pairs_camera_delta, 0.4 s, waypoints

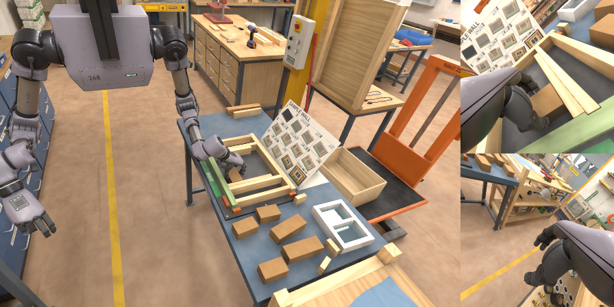R -593 228 806, -8 77 64, 79 44 -43, 59, tips 15 10 124, 24 84 125, 5 83 125, -11 40 66, -27 38 59. L 19 102 1214, -8 75 66, -93 19 -33, 50, tips 15 -14 124, 23 -79 125, 5 -79 125, -12 -43 56, -28 -40 51. Base. Camera 894, 8 -77 -64

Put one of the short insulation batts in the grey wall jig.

R: position x=+0 y=+0 z=+0 grip=+1 thumb thumb_x=+0 thumb_y=+0 thumb_z=+0 index index_x=+0 index_y=+0 index_z=+0 middle middle_x=+0 middle_y=+0 middle_z=+0 ring ring_x=+0 ring_y=+0 ring_z=+0 little little_x=+0 little_y=+0 little_z=+0 | L: position x=+0 y=+2 z=+2 grip=+3 thumb thumb_x=+0 thumb_y=+2 thumb_z=+0 index index_x=+0 index_y=-2 index_z=+0 middle middle_x=+0 middle_y=-2 middle_z=+0 ring ring_x=+0 ring_y=+0 ring_z=+0 little little_x=+0 little_y=+0 little_z=+0
